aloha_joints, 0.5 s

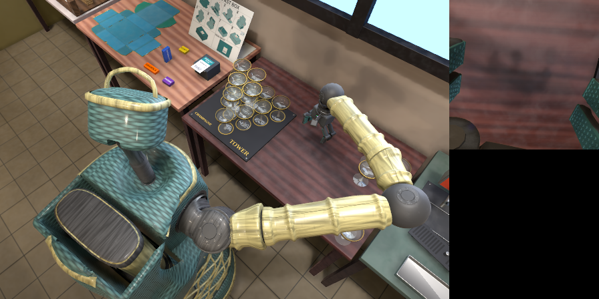R joints 117 54 61 108 104 79 -107, 709 -289 217, -1 1 -100, 41 91 1, 112. Torso joints 568. Base. Camera -116 -419 1279, 42 33 -85, 57 -82 -3
[2.044, 0.945, 1.061, 1.889, 1.809, 1.375, -1.872, 1.00, 0.568, 0.000, 0.000, 0.000]

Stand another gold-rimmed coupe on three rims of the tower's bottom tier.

[2.032, 1.091, 1.019, 1.807, 1.748, 1.388, -2.002, 1.00, 0.569, 0.000, 0.000, 0.000]
